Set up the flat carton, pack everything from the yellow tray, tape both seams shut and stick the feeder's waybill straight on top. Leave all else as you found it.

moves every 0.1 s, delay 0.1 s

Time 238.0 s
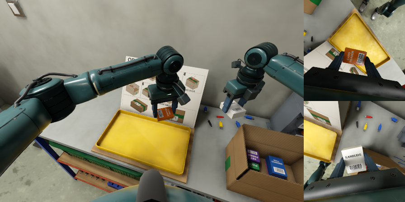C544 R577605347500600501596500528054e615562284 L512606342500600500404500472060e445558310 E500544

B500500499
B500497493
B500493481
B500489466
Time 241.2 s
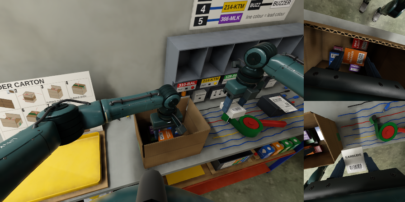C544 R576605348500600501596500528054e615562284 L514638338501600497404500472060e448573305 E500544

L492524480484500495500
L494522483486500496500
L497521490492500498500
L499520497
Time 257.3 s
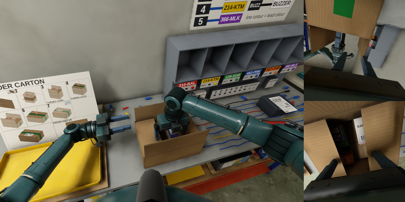C544 R520640341499600501596501526110e582582296 L476626355596499527473500596044e417604268 E500544

L498500514
hold
hold
hold
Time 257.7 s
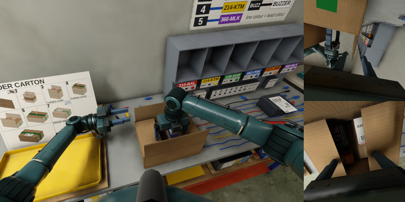C544 R520640341499600501596501526110e582582297 L475625358596500527473500596044e418603272 E500544

hold
L510500503
L520500505
L526500506
L525501506
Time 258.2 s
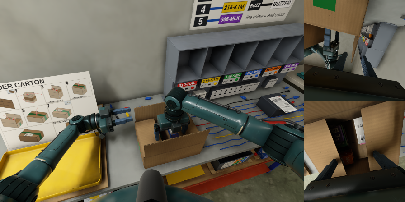C544 R520640341499600500596501526110e582582296 L481626360596500527473500596044e422603274 E500544

L523500507
L521500507
L514500504
hold
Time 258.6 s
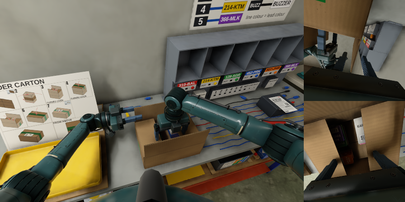C544 R520640340499600500596501526110e582582296 L490626362596500527473500596044e427603277 E500544

hold
L500500500
L500500500500500500460
L500500500500500500460
L500500500500500500460
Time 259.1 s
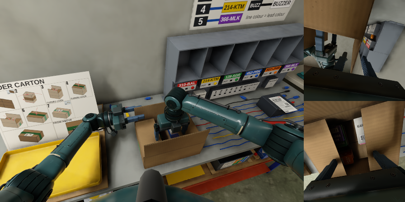C544 R520640341499600500596501526110e582582296 L490626362596500527473500596040e427603277 E500544

L500500500500500500464
hold
hold
hold
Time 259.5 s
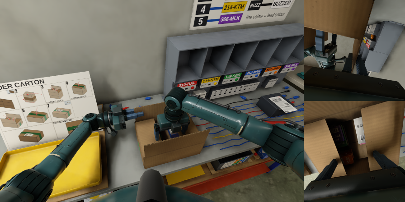C544 R520640341499600500596501526110e582582296 L490626362596500527473500596004e427603277 E500544

hold
hold
hold
L502501496509500503500
L503501491519500505500
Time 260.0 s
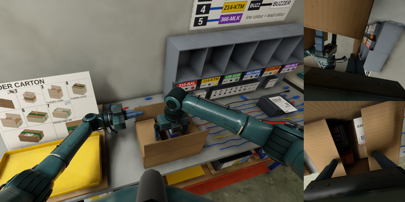C544 R520640340499600500596501526110e582582296 L491626362596500527473495596003e427604276 E500544

L503502489523500506500
L503503489523501506500e497505491
L503503489523501506500
L503504489524500506500
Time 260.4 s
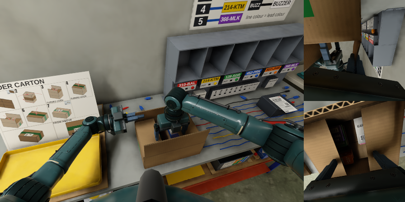C544 R520640340499600500596501526110e582582296 L492626357596500527475462589003e426606271 E500544

L503505490524500506500
L503506491524501506500
L503507491524501506500
L503508492524500506500
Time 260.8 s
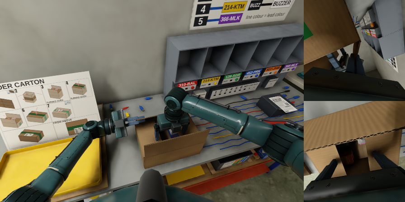C544 R520640341499600500596501527110e582582297 L493629354596500527479436574003e427608268 E500544

L502508493524500506500
L502508494524500507500
L502509495524500507500
L501509496522500506500
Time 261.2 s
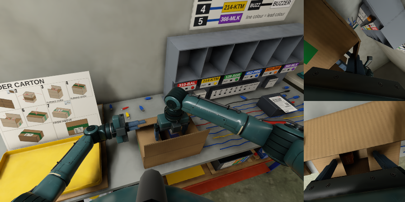C544 R520640340499600500596501527110e582582296 L494633350596500527488412545003e430610265 E500544

L501506498515500504500
hold
hold
hold
R502480500
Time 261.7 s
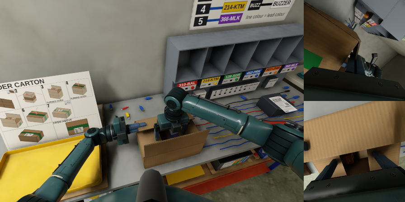C544 R520640340499600500596501526110e582582296 L494634350596500527491406534003e431610265 E500544

R502457500
R501444501
R500446498e505478510
R499457490504500501500
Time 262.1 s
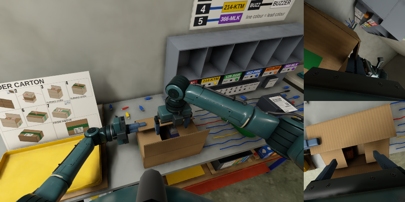C544 R521625340499600500596500526110e584577299 L494634350596500526491406534003e430610265 E500544

R498472479509500502500
R496487468514500503500
R494495461516500504500
R494499457517500505500
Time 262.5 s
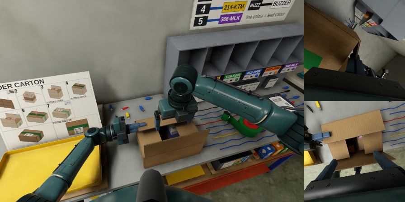C544 R519612330496599516596500526110e592575296 L494634350596500526491406534003e431610265 E500544

R494500458517500505500
R495507467515500504500
R495515479511500503500
R496525493
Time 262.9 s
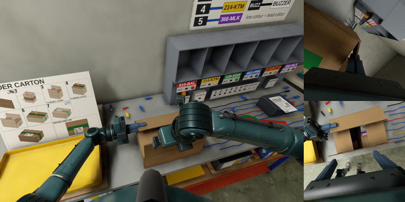C544 R517613315490592538597500526110e596581289 L494634350596500526491406534003e431610265 E500544

R496529505501499501500
R496522515
R495511520e496498505
R494505523
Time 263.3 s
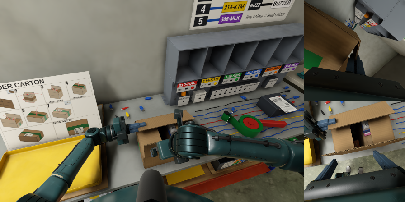C544 R516623317489591541596500527110e596584287 L494634350596500526491407534003e431610265 E500544

R493505523
R494507523
R495510523501501500500
R495514522
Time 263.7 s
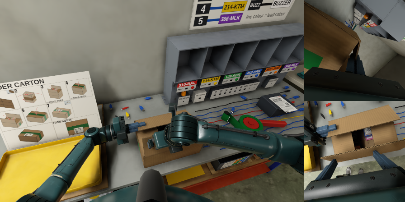C544 R513626327488591540596501527110e593583290 L493634350596500527490406534003e430610265 E500544

R495517521
R495516521
R495514521
R496516518
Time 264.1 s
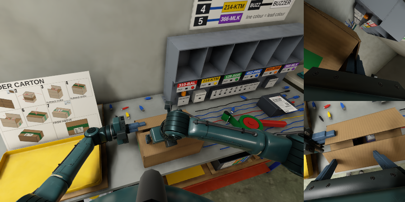C544 R510632335488591540596501527110e589584291 L493634350596500527490406534003e430610265 E500544

R498518514
R500513508 L502499497
R500507503
hold
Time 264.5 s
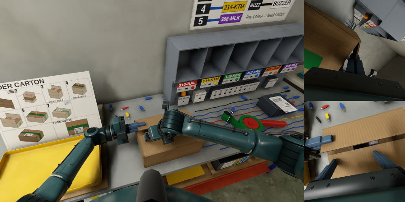C544 R510637339488591540596501527110e587586291 L493634350596500528490406534003e431610265 E500544

hold
hold
R501498500 L501497499495501498500
R501493499e502495503 L501494501488501496500
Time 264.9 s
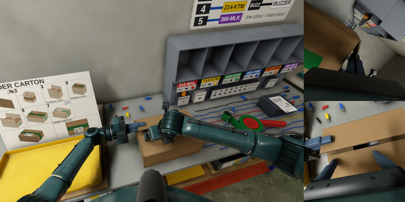C544 R509637339488591541596501527110e587586291 L493634350596500528490407534003e430610265 E500544

R501490498 L501493501485501496500
R502491497 L501492502485502496500
R503492493 L501493502484501495500
R504493489 L500493503484501495500e494496505
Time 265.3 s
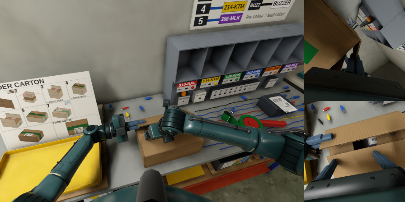C544 R510633338488591541596501527110e588584292 L493631352596500527485417554003e429610265 E500544

R504494486 L499493504485501496500
R504494486 L498494505486501496500
R503496490 L499496503491500498500
L499498501497500499500
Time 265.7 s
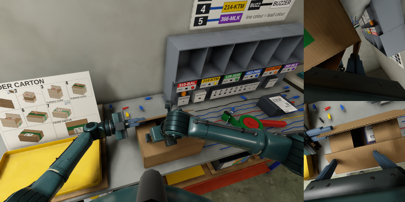C544 R511630333488590541596501526110e590584291 L493629353596500527480433571003e427608267 E500544

hold
L500499500
R501500499500500499460 L500499500501500500537
R501497497500500499460 L500499500500500500500
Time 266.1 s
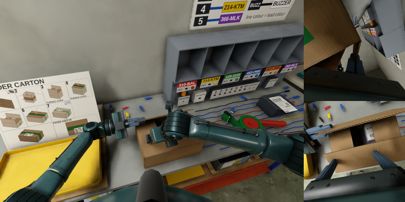C544 R511630332488591541596501526110e591584291 L493629353596500527480434572003e427608267 E500544

R502494494500500500460 L499499500499501500500
R503490492500500500460 L497501500498501500500
R503486491500500500463 L493500499498500500500
R502480490 L483500496
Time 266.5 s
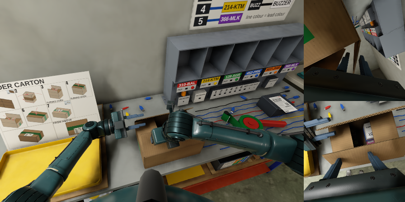C544 R512626329488590541596500527071e592583290 L491628353596500526480435574039e426608268 E500544

R503474490 L472500492499500500500
R506464493 L468497491497500500500
R511460496498501499500e506481509 L471492493493499500500
R528472501493504499500 L480486495484498500500
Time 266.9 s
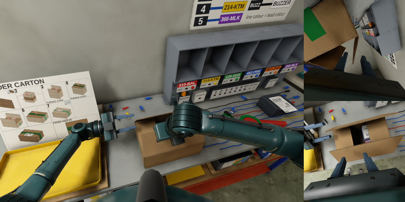C544 R515614326488591541596500526052e594580292 L481627350596501527480438576040e421608264 E500544

R547490504488508498500 L488479497475498500500
R558502505485509498500 L493475498471498500500
R560504505485509498500 L493474498470497500500
R560504505485509498500 L492476497470497500500e470480503
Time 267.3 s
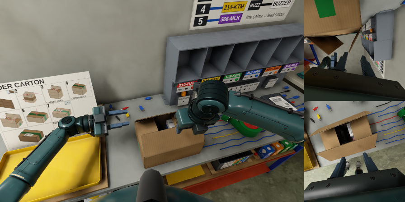C544 R537610328495597523599502514052e608572286 L475617349595513528476473593040e407603261 E500544

R560504504486509498500 L492479496473499501500
R560504504486509498500 L491485494486505507500
R556503504486508498500 L489492491501513513500
R535502503491505498500 L488497490510519515500
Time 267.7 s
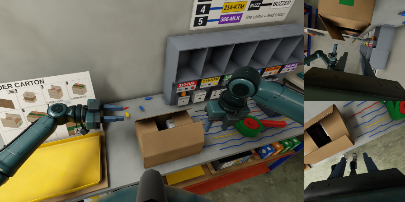C544 R559611329498600505600501503052e616568279 L472611347594526520481493598040e399596263 E500544

R512500502 L487501489512521516500
L486502488513521517500
R499500500 L485502488513521517500
L486501489513521517500
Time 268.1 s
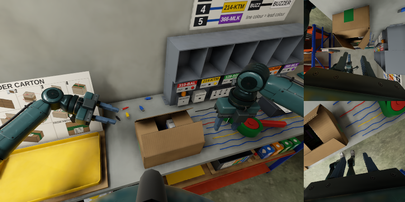C544 R566611330500600500600500500052e619566277 L466611341587549497518474595040e395587272 E500544

L486501490513521517500
R500500500 L485502490513521517500
L484502490513521516500
L484502491513521516500
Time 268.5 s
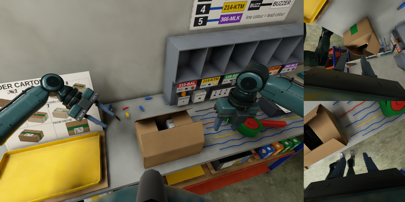C544 R565612330500600500600500500052e619566277 L460612338572568485549466581040e394582276 E500544

L484501492513521517500
L483501492512521517500
L483501492512520517500
L483500493513520517500
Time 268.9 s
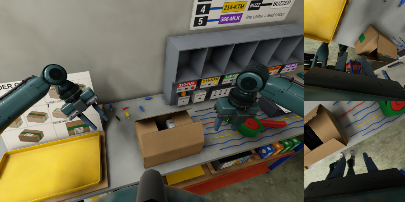C544 R565612330500600500600500500052e619566277 L452612334544588481581471551040e392576279 E500544

L483500493513521517500
L483500494513521517500
L483499494513521516500
L483499494512521516500
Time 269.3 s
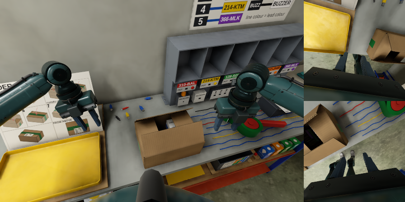C544 R565612330500600500600500500052e619566277 L445612331516598490597486519040e389571280 E500544

L484499495512519516500
L491499497508512510500
L497499499
hold
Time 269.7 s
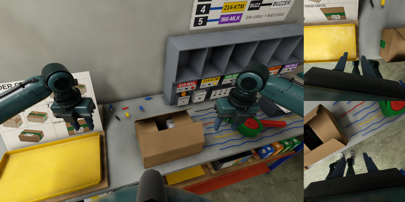C544 R565612330500600500600500500052e619566277 L441612330500600500600500500040e387569279 E500544

hold
B500498501
B501494504
B503487509
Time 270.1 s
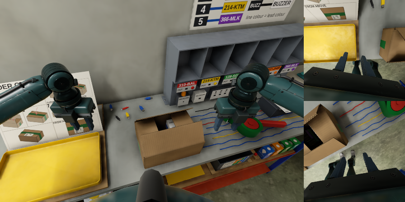C544 R566611330500600500600500500052e619566277 L441612330500600500600500500040e388569279 E500544

B505480514
B506473518
B506469521
B507466523
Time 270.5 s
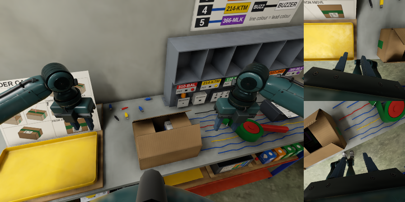C544 R565612330500600500600500500052e619566277 L441612330500600500600500500040e387569279 E500544

B507466524
B507466524
B507468523
B506471520
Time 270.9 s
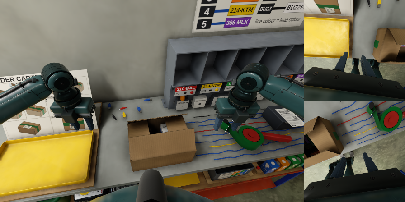C544 R565612330500600500600500500052e619566277 L441612330500600500600500500040e387569279 E500544

B505477516
B504483512
B502490508
hold
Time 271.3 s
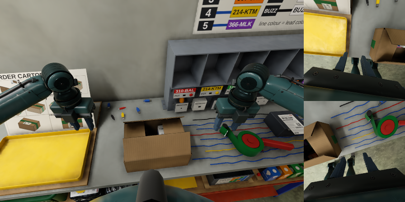C544 R565612330500600500600500500052e618566277 L441612330500600500600500500040e387569279 E500544

L499500500
hold
hold
hold
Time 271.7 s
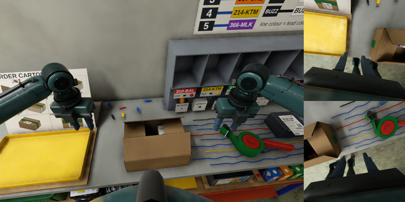C544 R565612330500600500600500500052e619566277 L441612330500600500600500500040e388569279 E500544

hold
hold
R520505503500515500500
R540510507500530500500
R550512508500537500500
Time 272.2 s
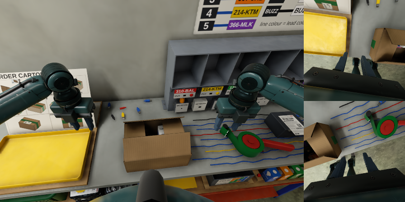C544 R568612330500600500600500493052e620566276 L441612330500600500600500500040e388569278 E500544

R548512508500538500500
R548512508500538500500
R548512508501537499500
R548512508500536499500
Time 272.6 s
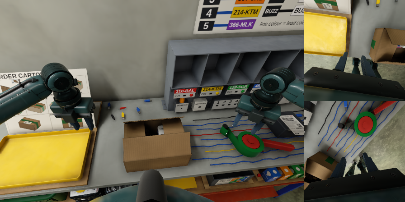C544 R589617334499600500581500441052e625564268 L441612330500600500600500500040e387569279 E500544

R549512508500537499500
R548512508501537500500
R548511508501537499500
R548511509500537499500
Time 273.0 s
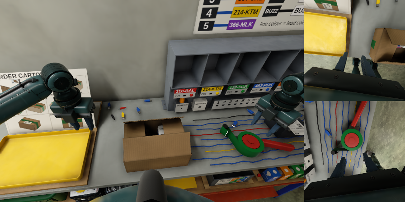C544 R609623337500600500539500408052e627563264 L441612330500600500600500500040e387569278 E500544

R546513509500536500500e497501506
R540520507501531500500
R532528505501525499500
R518542503500514499500
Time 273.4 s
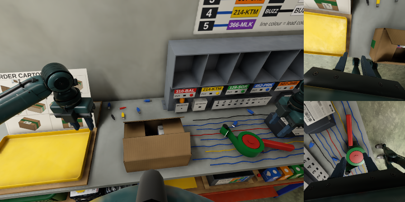C544 R629629341499600500488500401052e626564266 L441612330500600500600500500040e387569278 E500544

R507549502
R500535501
R499514500
hold
